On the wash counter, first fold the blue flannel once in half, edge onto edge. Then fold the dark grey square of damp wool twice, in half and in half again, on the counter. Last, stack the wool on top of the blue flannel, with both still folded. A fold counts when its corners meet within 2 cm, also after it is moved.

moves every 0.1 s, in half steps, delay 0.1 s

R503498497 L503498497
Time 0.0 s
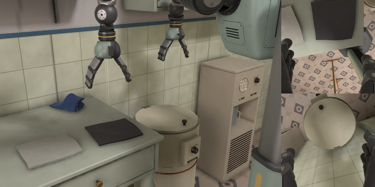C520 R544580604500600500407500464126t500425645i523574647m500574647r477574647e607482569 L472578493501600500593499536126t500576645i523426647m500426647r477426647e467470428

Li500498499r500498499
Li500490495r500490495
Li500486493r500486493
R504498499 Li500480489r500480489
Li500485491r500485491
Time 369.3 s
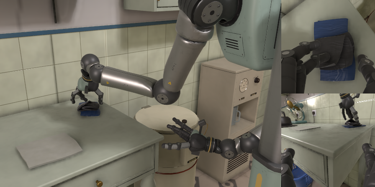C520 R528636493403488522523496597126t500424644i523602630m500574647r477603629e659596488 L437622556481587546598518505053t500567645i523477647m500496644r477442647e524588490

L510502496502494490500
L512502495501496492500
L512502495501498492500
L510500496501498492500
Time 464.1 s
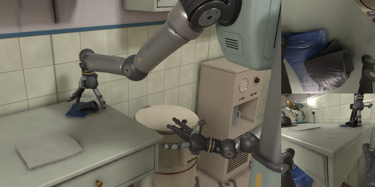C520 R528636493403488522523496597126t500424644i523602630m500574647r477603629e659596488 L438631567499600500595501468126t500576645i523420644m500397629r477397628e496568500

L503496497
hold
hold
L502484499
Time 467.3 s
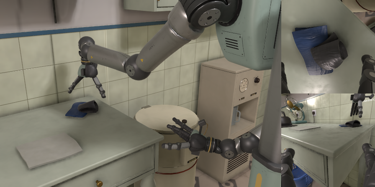C520 R528636493403488522523496597126t500424644i523602630m500574647r477603629e659596488 L438617567498600501595502470126t500576645i523397628m500397629r477408638e498568502

L498496494498470501500
L496496493498468501500r500505503
L496498493500468503500r500504502
L496498493501468502500
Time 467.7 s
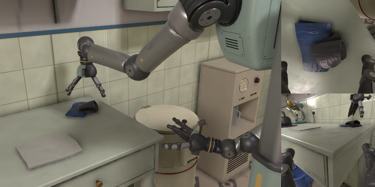C520 R528636493403488522523496597126t500424644i523602630m500574647r477603629e659596488 L437617566498600500599502489126t500576645i523397628m500397629r477413641e498568501

L496498493500466500500
L496496493498466501500
L496496493500468503500
L496498493500468503500
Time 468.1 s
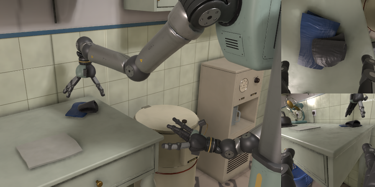C520 R528636493403488522523496597126t500424644i523602630m500574647r477603629e659596488 L435617564497600499598503518126t500576645i523397628m500397629r477415642e498569500

L496496493500468500500
L496496493500468500500
L498496494500468503500
L498498494500468503500
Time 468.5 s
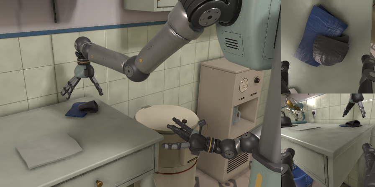C520 R528636493403488522523496597126t500424644i523602630m500574647r477603629e659596488 L434617563497600498591503541126t500576645i523397628m500397629r477415642e498569499

L498498494500476500500
L500498497500488500500
hold
hold
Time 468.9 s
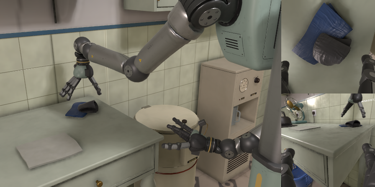C520 R528636493403488522523496597126t500424644i523602630m500574647r477603629e659596488 L433617563497600498586503551126t500576645i523397628m500397629r477415642e497569499

hold
L500506497502500499500
L497514497503500497500
L497518497502500496500
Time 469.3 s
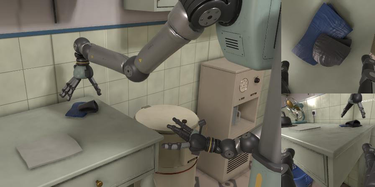C520 R528636493403488522523496597126t500424644i523602630m500574647r477603629e659596488 L433619562498600499586502551126t500576645i523397628m500397629r477415642e497569499

L499518498502500496500
L500518497
L503518497
L503518497
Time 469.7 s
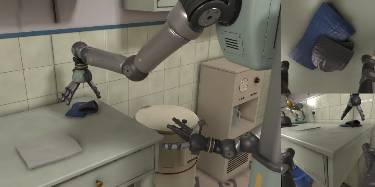C520 R528636493403488522523496597126t500424644i523602630m500574647r477603629e659596488 L432624562500600500586500551126t500576645i523397628m500397629r477415642e497569499

L503518497
L502518499
L502518499
L502508499
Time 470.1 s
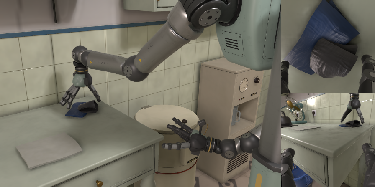C520 R528636493403488522523496597126t500424644i523602630m500574647r477603629e659596488 L432628562500600500586500551126t500576645i523397628m500397629r477415642e496569499

hold
hold
L504500499
L504504499
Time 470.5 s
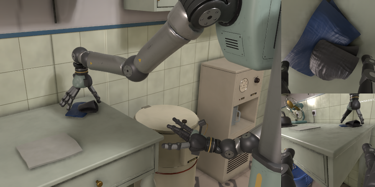C520 R528636493403488522523496597126t500424644i523602630m500574647r477603629e659596488 L432629562500600500586500551126t500576645i523397628m500397629r477415642e497569499

L502506499
L502506499
L502506499501500502500
L503506497
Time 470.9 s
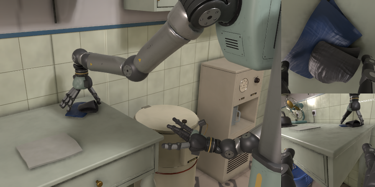C520 R528636493403488522523496597126t500424644i523602630m500574647r477603629e659596488 L432631562500600500586500551126t500576645i523397628m500397629r477415642e497569499

L503506497
L502504499
L502504499
L502504499
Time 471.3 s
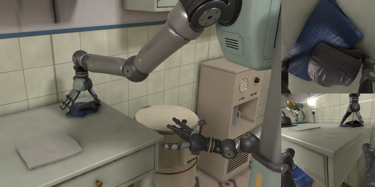C520 R528636493403488522523496597126t500424644i523602630m500574647r477603629e659596488 L432633562500600500586500552126t500576645i523397628m500397629r477415642e496569499

L502502499
L502500499
hold
hold
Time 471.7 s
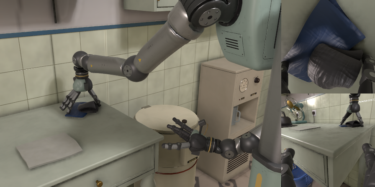C520 R528636493403488522523496597126t500424644i523602630m500574647r477603629e659596488 L432633562499600500586501552126t500576645i523397628m500397629r477415642e496569499

Lt500505497
Lt500505496
hold
hold
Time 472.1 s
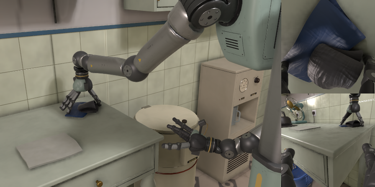C520 R528636493403488522523496597126t500424644i523602630m500574647r477603629e659596488 L432633562499600500586501552126t500579643i523397628m500397629r477415642e496569499

Lt500500499
Lt500498501
hold
Lt500497501
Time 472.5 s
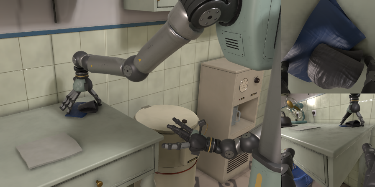C520 R528636493403488522523496597126t500424644i523602630m500574647r477603629e659596488 L432633562499600500586501552126t500579642i523397628m500397629r477415642e496569499

Lt500498501
hold
Lt500498500
Lt500499500
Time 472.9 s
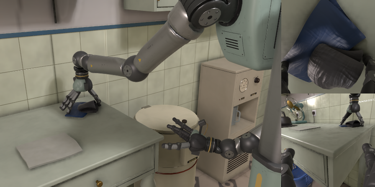C520 R528636493403488522523496597126t500424644i523602630m500574647r477603629e659596488 L432633562499600500586501552126t500577643i523397628m500397629r477415642e496569499

Lt500499500
Lt500498501
hold
hold
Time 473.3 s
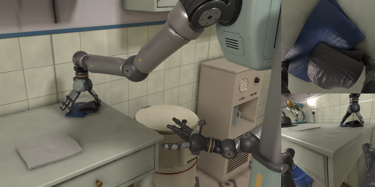C520 R528636493403488522523496597126t500424644i523602630m500574647r477603629e659596488 L432633562499600500586501552126t500575643i523397628m500397629r477415642e496569499

Lt500499500
hold
Lt500499500
Lt500499500
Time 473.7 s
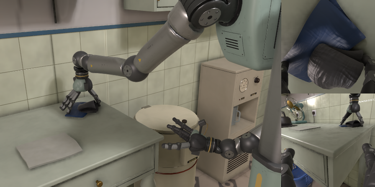C520 R528636493403488522523496597126t500424644i523602630m500574647r477603629e659596488 L432633562499600500586501552126t500574643i523397628m500397629r477415642e496569499

Lt500499500
Lt500499500
Lt500498500
hold
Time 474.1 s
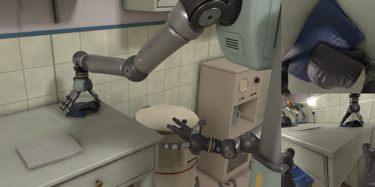C520 R528636493403488522523496597126t500424644i523602630m500574647r477603629e659596488 L432633562499600500586501552126t500573644i523397628m500397629r477415642e496569499

Lt500498500
Lt500497501
Lt500497501
Lt500497501
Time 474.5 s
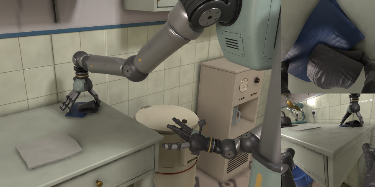C520 R528636493403488522523496597126t500424644i523602630m500574647r477603629e659596488 L432633562499600500586501552126t500570644i523397628m500397629r477415642e496569499

Lt500497500
Lt500497500
Lt500497500
Lt500496500
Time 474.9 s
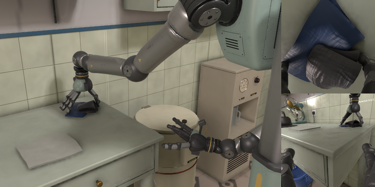C520 R528636493403488522523496597126t500424644i523602630m500574647r477603629e659596488 L432633562499600500586501552126t500567644i523397628m500397629r477415641e496569499

hold
hold
Lt500496500
Lt500498500
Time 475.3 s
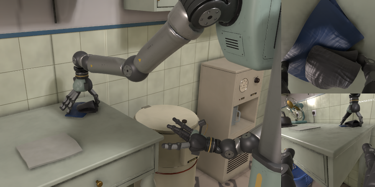C520 R528636493403488522523496597126t500424644i523602630m500574647r477603629e659596488 L432633562499600500586501552126t500564644i523397628m500397629r477415641e496569499

Lt500497500
Lt500497500
Lt500497500
Lt500497499
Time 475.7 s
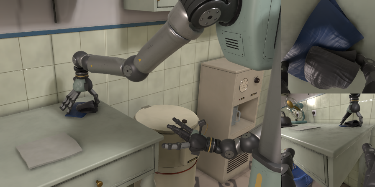C520 R528636493403488522523496597126t500424644i523602630m500574647r477603629e659596488 L432633562499600500586501552126t500561644i523397628m500397629r477415641e496569499

hold
hold
Lt500502501
Lt500504501
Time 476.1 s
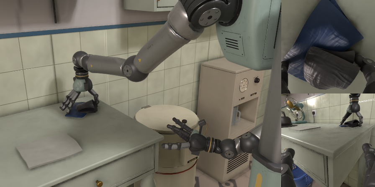C520 R528636493403488522523496597126t500424644i523602630m500574647r477603629e659596488 L432633562499600500586501552126t500559643i523397628m500397629r477415641e496569499

L503498497500500503500t500504501
L503496497498500504500t500503501
L504496499497500505500t500500501
L503496500497500505500t500497500
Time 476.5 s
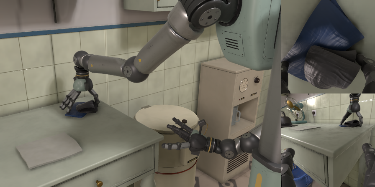C520 R528636492403488522523496597126t500424644i523602630m500574647r477603629e659596488 L432633562497600498586504552126t500564645i523397628m500397629r477415642e497570498

L503496500497500505500t500498499
L502496499497500505500t500501498
L503498497497500505500t500502498
Lt500501498
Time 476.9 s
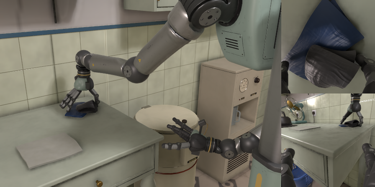C520 R528636493403488522523496597126t500424644i523602630m500574647r477603629e659596488 L432632562494600497586507551126t500563643i523397628m500397629r477415642e497570498

Lt500499499
Lt500495500
Lt500491501
L503496500t500488502
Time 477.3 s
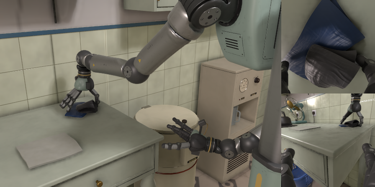C520 R528636493403488522523496597126t500424644i523602630m500574647r477603629e659596488 L432632562493600496585508551126t500562642i523397628m500397629r477415642e497570497

L504496502t500487502
L506496500498500501500t500494501
L506496500t500501499
L506496500500500503500t500509496
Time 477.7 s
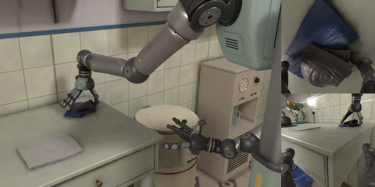C520 R528636493403488522523496597126t500424644i523602630m500574647r477603629e659596488 L432632562493600495585509551126t500551644i523397628m500397629r477415642e497570498

L506496500500500503500
L507496502498500501500t500506500
L507496502498500501500t500502502
hold
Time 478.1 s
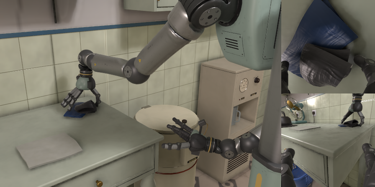C520 R528636493403488522523496597126t500424644i523602630m500574647r477603629e659596488 L433632563491599495585510551126t500560642i523397628m500397629r477415642e497570498

Lt500500502
L502496499t500499502
Lt500498501
L503498497498502501500t500497500
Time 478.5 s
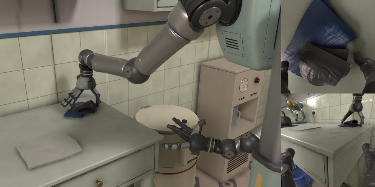C520 R528636492403488522523496597126t500424644i523602630m500574647r477603629e659596488 L433632563491599495585510551126t500559644i523397628m500397629r477415642e497570498

L503498495498506501500
L505498490500510503500
L505498488501512502500t500501499
L505498488500512500500t500503500
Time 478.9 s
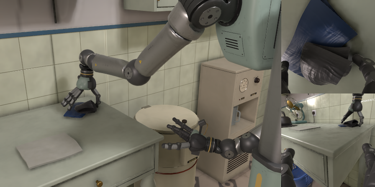C520 R528636493403488522523496597126t500424644i523602630m500574647r477603629e659596488 L434632562490599495588511545126t500556643i523397628m500397629r477415642e498573496

L505498488500514500500t500501499
L504498489500514500500
L504500489500512497500t500499500
L502500487502512499500t500499500
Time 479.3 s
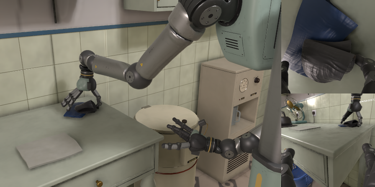C520 R528636493403488522523496597126t500424644i523602630m500574647r477603629e659596488 L434632560490599496592511537126t500558643i523397628m500397629r477415642e499574494

Lt500500501
Lt500498499
Lt500500499
Lt500502498
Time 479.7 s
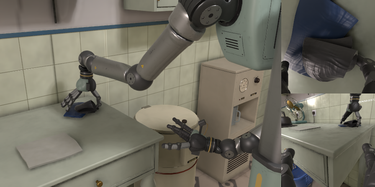C520 R528636492403488522523496597126t500424644i523602630m500574647r477603629e659596488 L434632558490599497594510534126t500557643i523397628m500397629r477415642e500575493

Lt500501498
hold
L502498499499500498500t500502501
L503498500500500494500t500503503
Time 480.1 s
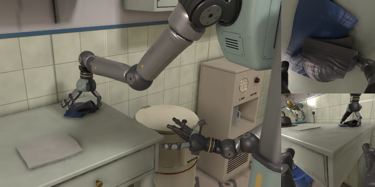C520 R528636493403488522523496597126t500424644i523602630m500574647r477603629e659596488 L434632558491600496594510534126t500558641i523397628m500397629r477415642e499575493

L503500500503500492500t500503503
L504502499503500492500t500503502
L504502499502502493500t500502502
L502502499502500493500
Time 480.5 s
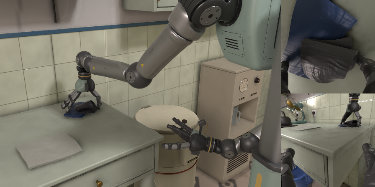C520 R528636493403488522523496597126t500424644i523602630m500574647r477603629e659596488 L434633558497600499594503533126t500562644i523397628m500397629r477415642e499574495

L502502499t500499502
L503500500502500499500t500497501
L504500499t500497499
L504500499500500500500t500502498
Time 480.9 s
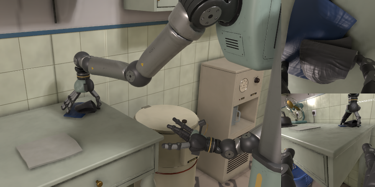C520 R528636492403488522523496597126t500424644i523602630m500574647r477603629e659596488 L434633558500600500594500533126t500561645i523397628m500397629r477415641e499573496

L502500499t500506496
Lt500505496
Lt500501500
Lt500488502
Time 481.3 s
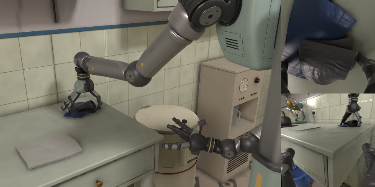C520 R528636493403488522523496597126t500424644i523602630m500574647r477603629e659596488 L434633559499600499594501534126t500565642i523397628m500397629r477414641e499573496

Lt500485503
hold
Lt500491500
Lt500496500
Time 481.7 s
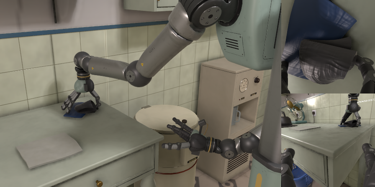C520 R528636493403488522523496597126t500424644i523602630m500574647r477603629e659596488 L434633559500600499594501534126t500552644i523397628m500397629r477414641e499573496

hold
hold
hold
hold
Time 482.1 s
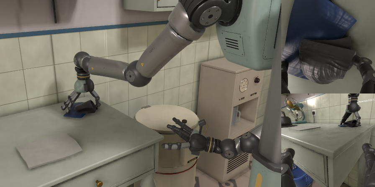C520 R528636493403488522523496597126t500424644i523602630m500574647r477603629e659596488 L434633559500600499594501534126t500550644i523397628m500397629r477414641e499573496

hold
hold
hold
hold
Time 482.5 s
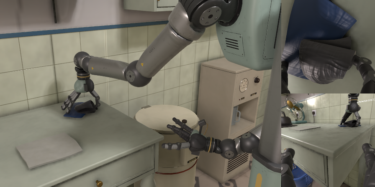C520 R528636493403488522523496597126t500424644i523602630m500574647r477603629e659596488 L434633559500600499594501534126t500550644i523397628m500397629r477414641e499573496

hold
hold
hold
hold
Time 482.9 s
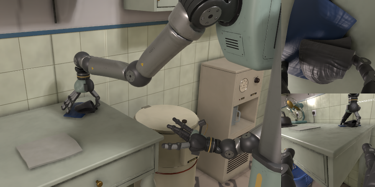C520 R528636493403488522523496597126t500424644i523602630m500574647r477603629e659596488 L434633558500600499594501534126t500549644i523397628m500397629r477414641e499573496

hold
hold
Lt500498500
Lt500497499
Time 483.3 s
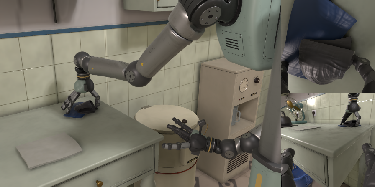C520 R528636493403488522523496597126t500424644i523602630m500574647r477603629e659596488 L434633559500600499594501534126t500549644i523397628m500397629r477414641e499573496

Lt500496499
hold
hold
hold
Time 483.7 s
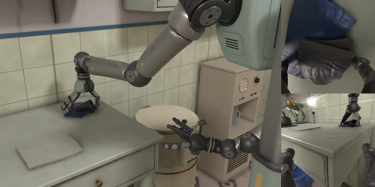C520 R528636493403488522523496597126t500424644i523602630m500574647r477603629e659596488 L434633559499600499594501534126t500546643i523397628m500397629r477414641e499573496

hold
hold
hold
L502498499502500499500
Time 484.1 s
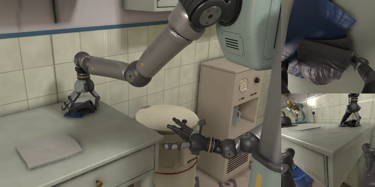C520 R528636493403488522523496597126t500424644i523602630m500574647r477603629e659596488 L434633559499600499594501534126t500545643i523397628m500397629r477414641e499573496

hold
hold
L503498497502500499500
hold
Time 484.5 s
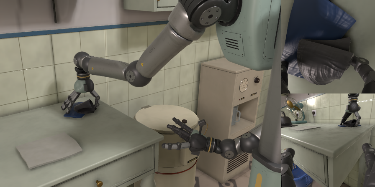C520 R528636493403488522523496597126t500424644i523602630m500574647r477603629e659596488 L434633558500600500594500534126t500545643i523397628m500397629r477414641e499573496

L502500499t500492499
Lt500487499
Lt500488498
Lt500492499
